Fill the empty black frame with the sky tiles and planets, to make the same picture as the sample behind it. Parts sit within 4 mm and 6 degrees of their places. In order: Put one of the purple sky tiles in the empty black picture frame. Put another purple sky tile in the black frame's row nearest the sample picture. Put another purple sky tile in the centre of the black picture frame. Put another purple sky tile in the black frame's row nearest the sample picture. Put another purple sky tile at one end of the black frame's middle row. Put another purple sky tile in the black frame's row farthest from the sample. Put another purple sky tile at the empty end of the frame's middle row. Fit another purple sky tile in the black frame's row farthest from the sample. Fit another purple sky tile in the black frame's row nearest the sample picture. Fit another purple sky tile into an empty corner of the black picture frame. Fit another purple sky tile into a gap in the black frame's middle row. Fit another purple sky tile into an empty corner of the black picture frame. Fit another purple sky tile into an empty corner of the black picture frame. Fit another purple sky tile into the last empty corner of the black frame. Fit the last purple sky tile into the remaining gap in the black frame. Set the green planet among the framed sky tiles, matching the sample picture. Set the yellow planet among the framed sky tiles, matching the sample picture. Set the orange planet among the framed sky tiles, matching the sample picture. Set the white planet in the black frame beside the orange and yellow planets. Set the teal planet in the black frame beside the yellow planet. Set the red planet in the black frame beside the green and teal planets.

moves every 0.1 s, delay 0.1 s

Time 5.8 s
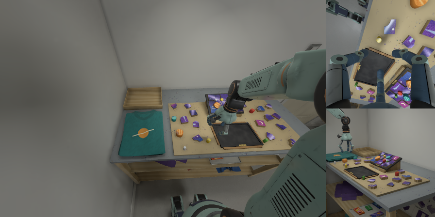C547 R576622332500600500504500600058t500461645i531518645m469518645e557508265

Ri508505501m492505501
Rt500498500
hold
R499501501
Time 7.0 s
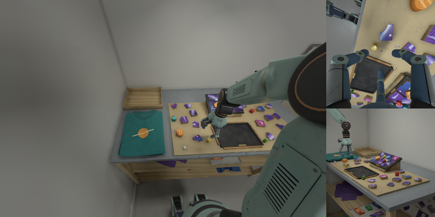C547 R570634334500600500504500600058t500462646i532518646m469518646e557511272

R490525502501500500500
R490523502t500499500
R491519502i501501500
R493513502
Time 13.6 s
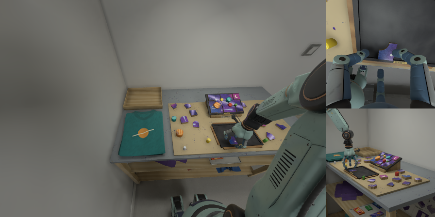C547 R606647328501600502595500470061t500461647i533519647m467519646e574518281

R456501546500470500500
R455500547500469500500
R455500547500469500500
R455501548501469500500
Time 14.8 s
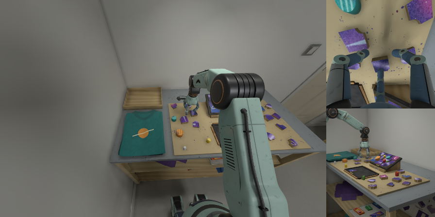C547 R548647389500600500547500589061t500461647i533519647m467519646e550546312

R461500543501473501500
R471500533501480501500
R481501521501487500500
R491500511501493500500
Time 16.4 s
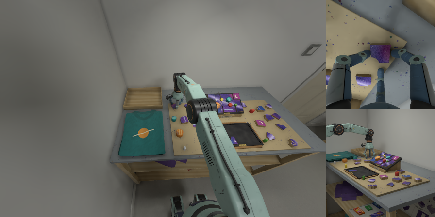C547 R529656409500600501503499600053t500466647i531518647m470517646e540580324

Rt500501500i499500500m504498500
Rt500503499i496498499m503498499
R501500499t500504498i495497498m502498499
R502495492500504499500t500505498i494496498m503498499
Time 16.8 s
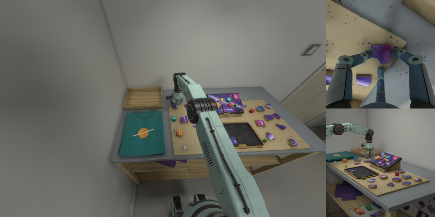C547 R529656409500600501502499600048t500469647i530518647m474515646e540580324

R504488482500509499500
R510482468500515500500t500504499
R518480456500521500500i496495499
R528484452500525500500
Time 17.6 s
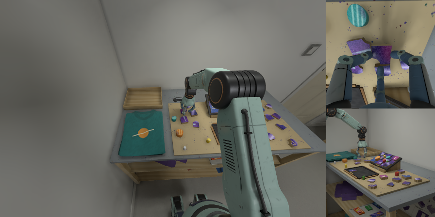C547 R546647382500600502552498585044t500470646i528518646m477513645e549539307

R556500471499528500500
R557500474499528500500
R557500477499528500500
R558500479499528499500
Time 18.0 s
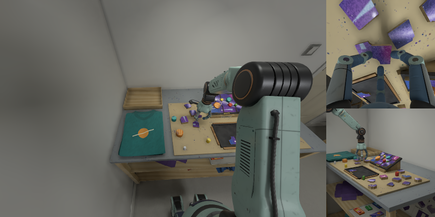C547 R571647368500600502583499556044t500470646i528518646m477513645e560531300

R559500481499528499500
R559500483500527500500
R560500484500528500500
R561500485500528499500
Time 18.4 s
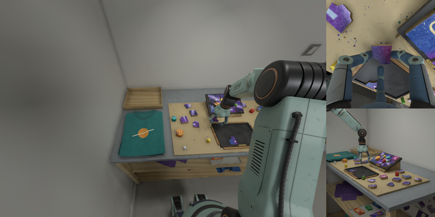C547 R596647360500600501599500517044t500470646i528518646m477513645e572530297

R560501487499527499500
R559505488499527500500
R556508489500526500500i496494499
R545509491500520499500
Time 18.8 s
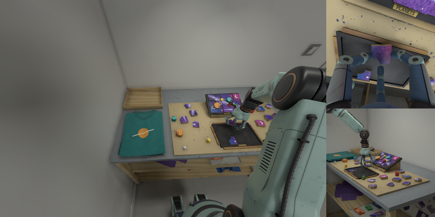C547 R622648354500600500597500475044t500470646i528518646m477513645e584534296

R528508495500513499500
R514505498500507499500
hold
hold
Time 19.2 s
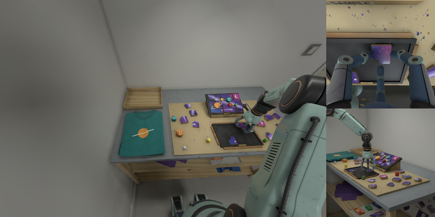C547 R636651351500600500589500454044t500470646i529518647m477513645e592538296

hold
R498502499500500499500
R498505498500501498500
R498507498
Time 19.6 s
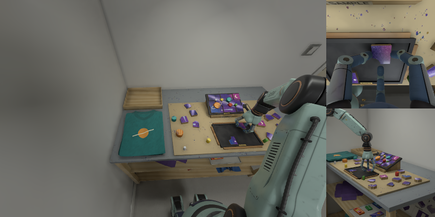C547 R636651351501600500589499454044t500470646i529518647m477513645e592538296

R499507499
R500505500
R500503501t500503500i497496499
R500501501t500501500i499498500
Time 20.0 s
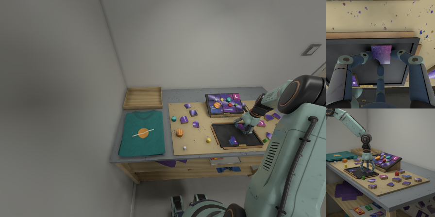C547 R636654350502600500588498453044t500470646i529518647m477513645e592539296

Rt500499500i501501500m499501500
Rt500497500i503502500m497502500
Rt500495500i504502500m495503500
Rt500493500i505502500m493504501
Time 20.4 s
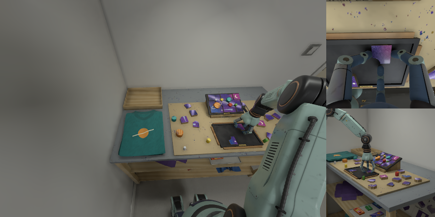C547 R636654350502600500588498453047t500469647i530519647m476514645e592539296

Rt500494500i501500500
Rt500495500i499499500m495503501
R500499500t500499500
R500494500t500501500
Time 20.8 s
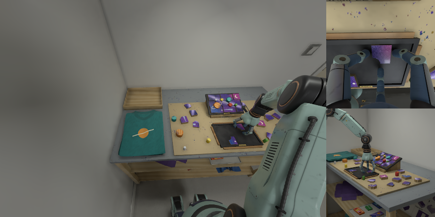C547 R636654350502600500588498453058t500462647i533520647m470517646e592539296

R501488500500501500500t500501500i501500500m498501500
R507484497500504500500
R517484493500507501500t500499500m498501500
R532490487500512501500
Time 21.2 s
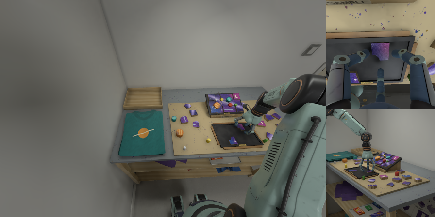C547 R637650350502600500587498451059t500462647i532519647m468519646e591537295

R545497481500518500500
R552500477500521500500
R553500477500522501500
R552500478500522501500
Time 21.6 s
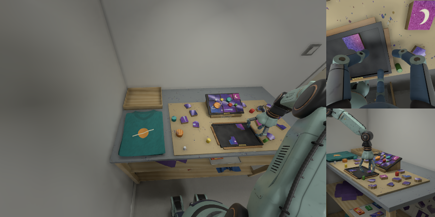C547 R655647342501600500573499431061t500462647i533519647m466519646e600540291

R549501479500520500500
R537501484500515499500
R523501490500509499500
R510500496500504500500
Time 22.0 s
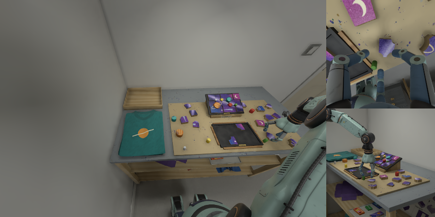C547 R675647334500600500550500413061t500462647i533519647m466519646e611547287

R503500499
hold
hold
R499508500500500499500
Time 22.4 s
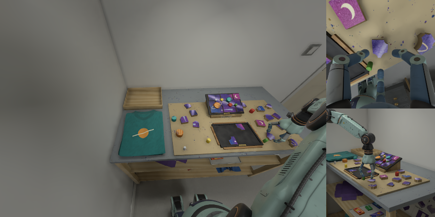C547 R677647332500600500547500412061t500462647i533519647m466519646e613549287

R498515500
R499518501
R499516501t500501500i498499499m501500500
R500511500t500504499i495497498m504497499
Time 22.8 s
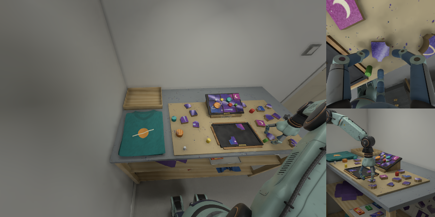C547 R677653333501600500547500412061t500462647i533519647m466519646e614550288

R500506499t500505500i495497500m504498500
R500503500t500505500m508495500
Rt500504501i497498501m503498501
Rt500505500i496497500m504498500
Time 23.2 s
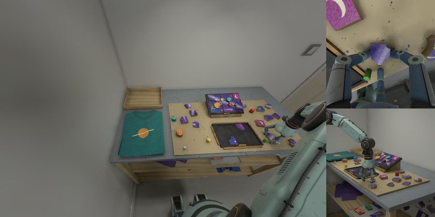C547 R677656333501600500547500412050t500466647i529517647m472516646e615552288

Rt500501500i498498500m501500500
Rt500503499i496497499m504498499
R499500500m503498499
R498495500500498500500t500505499i494496499m504497499
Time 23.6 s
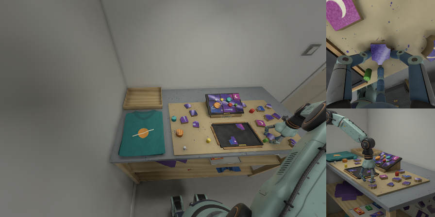C547 R677656333501600500547500412047t500468647i528517647m474515646e614552288

R496488501500495500500t500504499i494496498
R490480502500487500500
R482477503500477500500i496495499
R473481504500467500500t500504499i497494499
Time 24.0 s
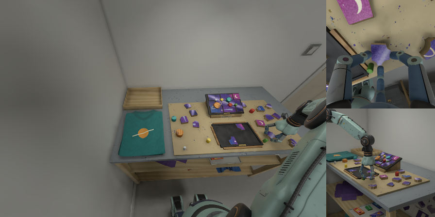C547 R674650333501600501559500419043t500468647i526518646m477513646e612548288

R469487505499462500500
R467493506499459500500
R467498506500459501500
R467500506500459501500
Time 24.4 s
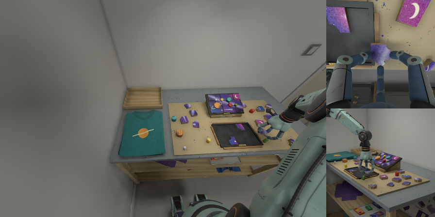C547 R660645335502600500594499465043t500468647i526517647m477513645e603539288

R468500506499459501500
R467500506499458500500
R468500506500460500500
R468501506500460501500
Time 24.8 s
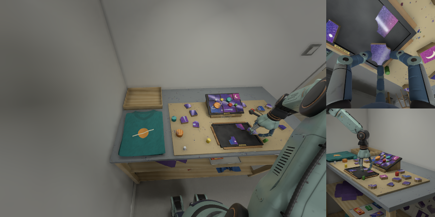C547 R646645338501600500597499526043t500468647i526517647m477513645e595533288

R468503505500460501500
R468507505500460501500
R470510505500463500500
R478510504500472500500
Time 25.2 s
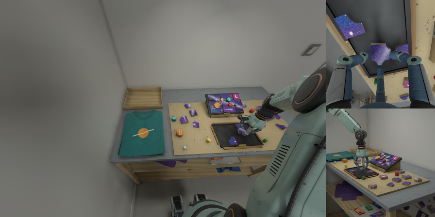C547 R632647341501600501565499576043t500468647i526517647m477513645e589530289

R486508503500482501500
R494505501500492501500
Ri497494498
R500500500500500500500
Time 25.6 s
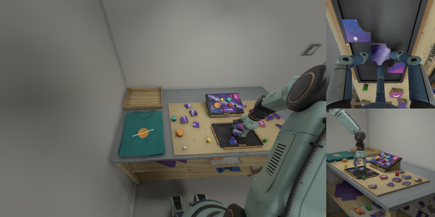C547 R627650342500600501546499589043t500468647i526517647m477513645e586530291

hold
hold
R501502500500499501500
R502504500501498502500
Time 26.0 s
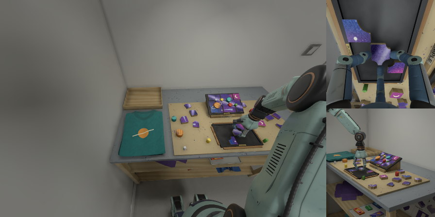C547 R627650342500600501546499589043t500468647i527517647m477513645e586530291

R502506500
R500507500
R500506500
R500504500
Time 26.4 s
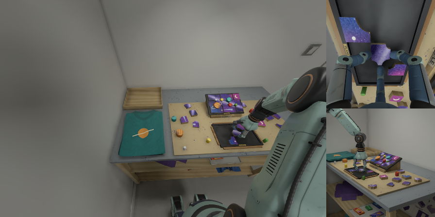C547 R627653342499600501544499590043t500468647i527517647m477513645e587531292

R500503500
R500503500t500503499i498496499
Rt500501500i499499500
Rt500499500i501501500m499501500
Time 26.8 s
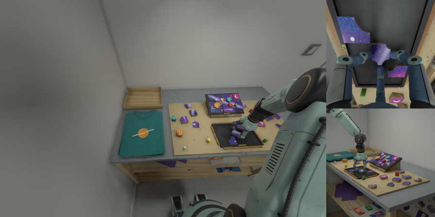C547 R627654342499600501544499590044t500468647i527517647m477513645e588532292

Rt500497500i503501500m497502500
Rt500495500i505502500m495503500
Rt500495500i505502500m492504501
Rt500497500i502501500m493504501
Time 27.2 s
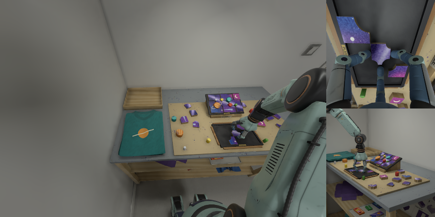C547 R627654342499600501544499590051t500464647i530519647m474515646e588532292

Rt500499500i501500500
R500499500i500499500
R500494500t500501500
R499488500t500499500i501500500m498501500
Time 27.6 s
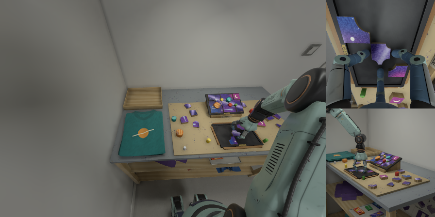C547 R627654342499600501544499590058t500462647i532519647m469518646e588532292

R492485502500499500500
R481484506500498500500t500497500i502501500m497502500
R465490512500497500500
R451496517500495500500
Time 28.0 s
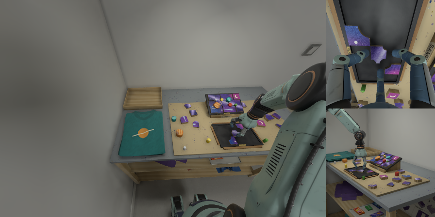C547 R622647344499600502543499590061t500461647i533519647m466519646e584529290

R444500521500494500500
R442500524500494500500
R443500528500494500500
R445500532500494500500
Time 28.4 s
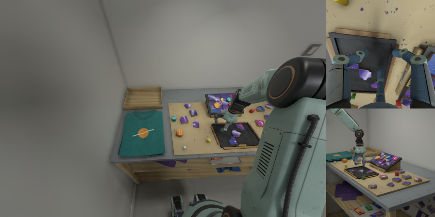C547 R597647353499600501534499594063t500460647i534520647m465520646e573527293

R448500535500494500500
R451500539500494500500
R454501544500494500500
R458501549500494500500
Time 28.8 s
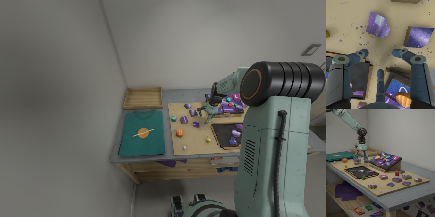C547 R575647369500600501526499597063t500460647i534520647m465520646e563531300

R465500553500494500500
R472500555501494500500
R479501556501494500500
R486501554501494500500
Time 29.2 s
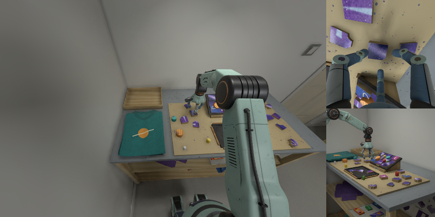C547 R561647393501600500517500599063t500460647i534520647m465520646e556546312

R492501543501496500500
R497501528501498501500
R500500514
R501500505501499500500
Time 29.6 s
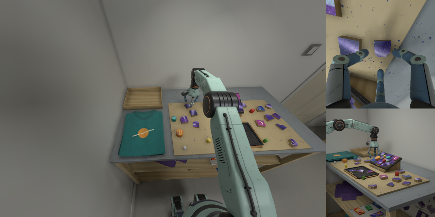C547 R557647408500600500512500599063t500460647i534520647m465520646e555569322

hold
hold
R500507500
R499515500
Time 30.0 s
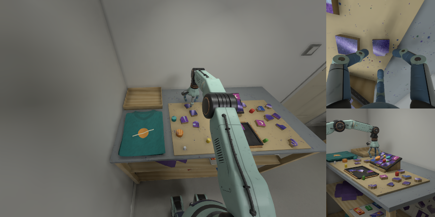C547 R557648409501600501511499599063t500460647i534520647m465520646e555572323

R499518500
R500516500t500502500i499499500m501500500
R500511500t500505499i495497499m505498499
R500506500t500505500i496497500m504498500
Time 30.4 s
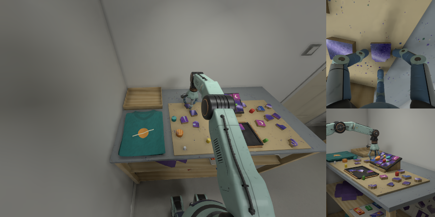C547 R557655409501600501511499599063t500461647i534520647m466520646e555574323

Rt500506500i495497500m505497500
Rt500505500i496498500
Rt500505500i496498500m504498501
Rt500500499i499500500m504498501
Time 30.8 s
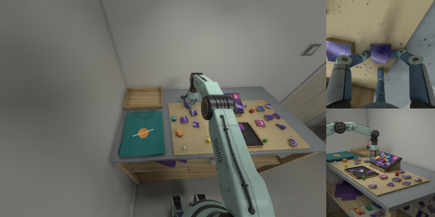C547 R557656409500600501511499599052t500467647i530517647m471517646e555575324

Rt500502499i497498499m501499499
R501500500t500504498i495496498m503498498
R501495498500501500500t500505499
R501488494500504500500
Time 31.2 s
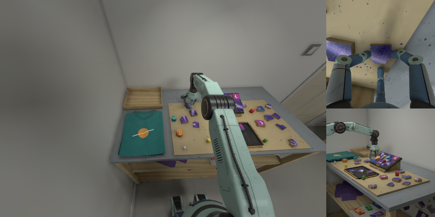C547 R557656409500600501511499599048t500467646i529518646m474515646e555575324

R502481482500512500500
R504479468500521500500
R508484455500529500500
R513492447499534500500
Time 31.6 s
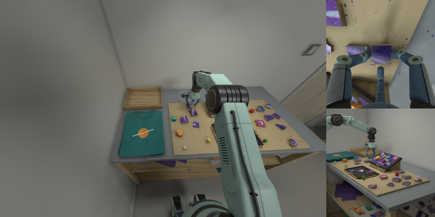C547 R559648399501600501534498594047t500468646i528518646m475515645e555559318

R519498445499536500500
R524500448499536500500
R530500451499537501500
R535500454499537501500i497495499
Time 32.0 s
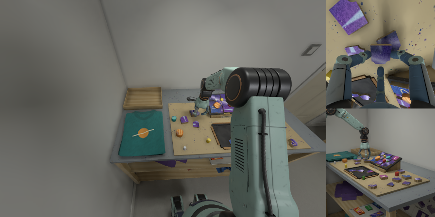C547 R568647376501600501578499563047t500468646i528518646m475515645e558537306

R539500460499536500500
R544500465499536500500
R547500470499536500500
R550501474499536500500
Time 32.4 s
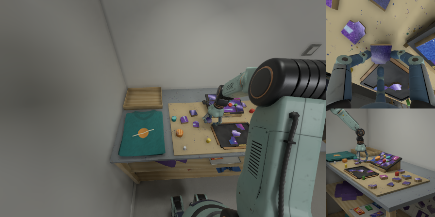C547 R586647359500600501599500513047t500468646i528518646m475515645e565528297

R551504479499535499500
R548506483499533499500
R536507489500525500500
R523506494500515500500
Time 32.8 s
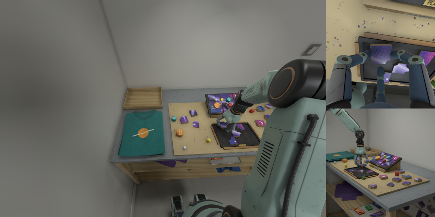C547 R606649350500600500593500463047t500468646i528518646m475515645e575528293

R511504497500507499500
R503501500
hold
hold
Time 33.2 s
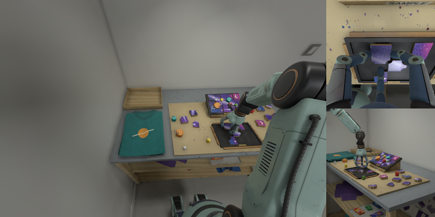C547 R611650349500600501589500454047t500468646i528518646m475515645e578529294

R499505499
R498509498
R499509498
R500507499
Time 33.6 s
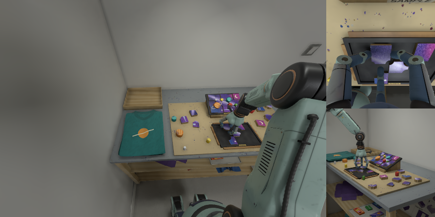C547 R610652349500600501589500454047t500468646i528518646m475515645e578530294

R500505500
R500503501t500503499i498496499
Rt500501500i499499500
Rt500499500i501501500m499501500
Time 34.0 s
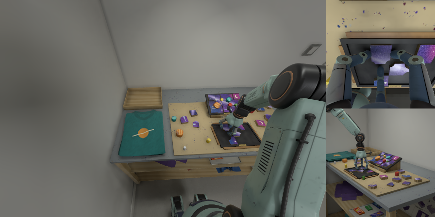C547 R610654349500600501589500454047t500468646i529518646m475515645e579531295

Rt500497500i503502500m497502500
Rt500496500i504502500m496502500
hold
Rt500497500i501500500m496502501
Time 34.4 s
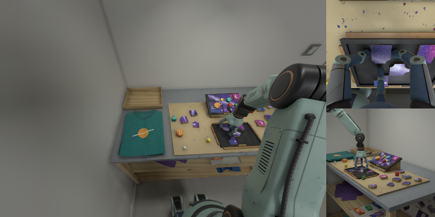C547 R610654349500600501589500454054t500464647i532520647m472516645e579531295

Ri501499500m496502501
R500499500
R500495500
R500490500m498501501
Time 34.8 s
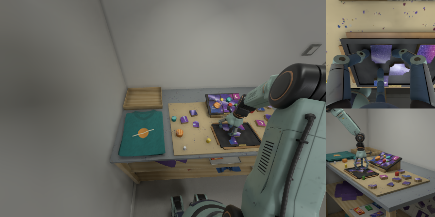C547 R610654349500600501589500454059t500462647i533519647m469518646e579531295

R500484500
R500481500
R500482500
R500487500
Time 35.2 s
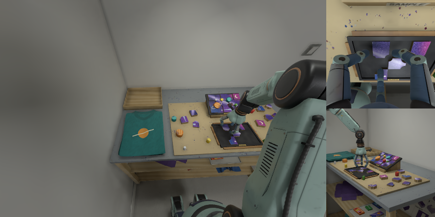C547 R610647349501600501589500454060t500462647i533519647m467519647e578528292

R500493501
hold
hold
hold
B500499500
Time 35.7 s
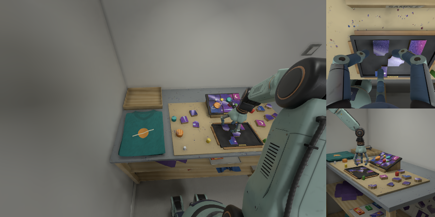C547 R610644349501600501589500454060t500462647i533519647m467519647e577526291

B500497500
B500494500
B500490500
B500487500
